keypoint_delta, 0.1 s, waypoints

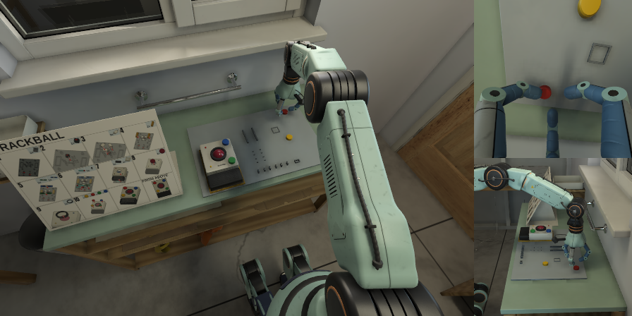R 196 662 669, 0 100 -1, -100 0 7, 38, tips 0 -27 132, 24 13 132, -24 13 132. Base. Head -17 57. Camera 698, 0 84 54, 100 0 0

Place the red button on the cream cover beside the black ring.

R512511512505500503496500497t500499500i500500500m499500500 B500500500 E500498
